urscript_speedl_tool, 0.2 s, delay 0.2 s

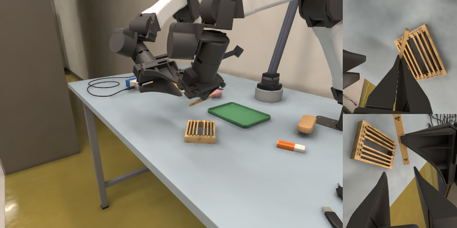R 22 187 650, 51 56 -65, 26 -82 -51, 41. L 85 204 617, -21 87 45, 55 49 -68, 3. Camera 1159, -1 38 93, 100 3 0

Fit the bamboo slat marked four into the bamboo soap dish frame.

speedl(in_tool([0.011, -0.092, -0.110, 0.48, -0.02, 0.01]), a=5) # right
rq_move(6) # right
speedl(in_tool([-0.015, 0.014, 0.019, -0.32, -0.20, -0.56]), a=5) # left
rq_move(255) # left
